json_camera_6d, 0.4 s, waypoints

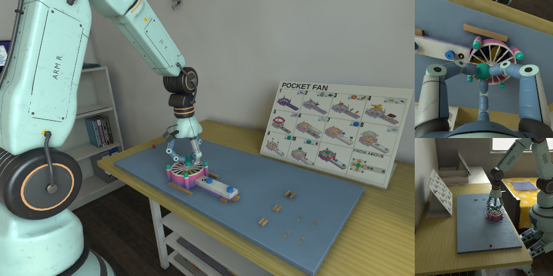R -56 73 792, 7 93 36, -52 -27 81, 25, tips 0 -22 133, 17 10 133, -18 10 133. Base. Camera 441, -6 -93 -37
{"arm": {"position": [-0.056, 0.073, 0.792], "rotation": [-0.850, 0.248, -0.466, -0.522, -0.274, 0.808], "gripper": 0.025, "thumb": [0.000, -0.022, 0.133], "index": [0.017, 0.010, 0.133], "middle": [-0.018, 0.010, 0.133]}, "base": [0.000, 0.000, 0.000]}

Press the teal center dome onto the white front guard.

{"arm": {"position": [-0.068, 0.074, 0.810], "rotation": [-0.850, 0.245, -0.467, -0.523, -0.283, 0.804], "gripper": 0.010, "thumb": [0.000, -0.018, 0.131], "index": [0.011, 0.007, 0.129], "middle": [-0.012, 0.006, 0.129]}, "base": [0.000, 0.000, 0.000]}
